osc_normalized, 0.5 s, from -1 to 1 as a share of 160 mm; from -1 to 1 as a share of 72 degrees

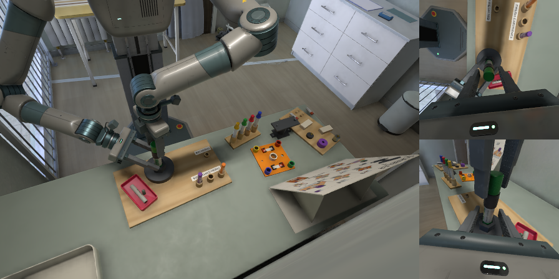R 523 -68 93, 50 76 -40, 83 -55 0, 55. L 520 -69 176, 0 0 -100, 96 30 0, 55. Base. Camera 992 -122 847, -53 29 -80, 39 92 8

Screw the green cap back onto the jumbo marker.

[-0.147, -0.215, 0.114, 0.000, 0.000, 0.000, 0.14, 0.001, 0.036, 0.260, 0.000, 0.000, 0.000, 0.14, 0.000, 0.000, 0.000]
